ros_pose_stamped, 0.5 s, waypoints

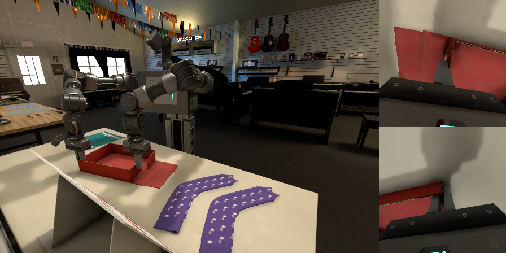R 597 -184 841, 0 0 -100, 4 -100 0, 9. L 540 109 851, 0 0 -100, 3 -100 0, 0. Base. Camera 1098 591 1254, -88 -37 -30, -38 92 -2
right_pose: {position: {x: 0.5965, y: -0.1844, z: 0.8409}, orientation: {x: 1.000, y: 0.019, z: 0.002, w: 0.001}}
right_gripper: {position: 0.0086}
left_pose: {position: {x: 0.5396, y: 0.1088, z: 0.8510}, orientation: {x: -1.000, y: -0.017, z: -0.002, w: 0.001}}
left_gripper: {position: 0.0000}
base: {forward: 0.0000, left: 0.0000, turn_left: 0.000}

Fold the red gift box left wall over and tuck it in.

right_pose: {position: {x: 0.5964, y: -0.1855, z: 0.8337}, orientation: {x: 1.000, y: 0.019, z: -0.002, w: 0.001}}
right_gripper: {position: 0.0000}
left_pose: {position: {x: 0.5667, y: 0.1807, z: 0.8453}, orientation: {x: -1.000, y: -0.017, z: 0.002, w: -0.006}}
left_gripper: {position: 0.0415}
